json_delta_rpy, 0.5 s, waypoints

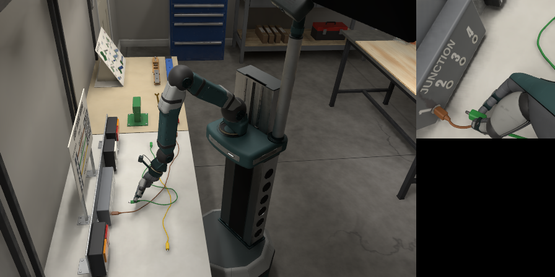R 553 -49 61, 79 38 -47, -14 -63 -76, 2, tips 16 34 125, 16 58 126, 7 45 63. Base. Camera 1075 1021 1256, -52 -61 -59, -78 63 4

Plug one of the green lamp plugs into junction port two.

{"arm": {"position": {"x": 35.0, "y": -35.7, "z": -15.4}, "rotation": {"roll": 7.7, "pitch": 3.0, "yaw": -14.6}, "grip": 0.00, "thumb": {"thumb_x": 2.1, "thumb_y": 18.4, "thumb_z": -7.2}, "index": {"index_x": 3.6, "index_y": -19.1, "index_z": -8.1}, "middle": {"middle_x": 0.0, "middle_y": 0.0, "middle_z": -0.2}}, "base": {"forward": 0.1, "left": 0.0, "turn_left": 0.0}}
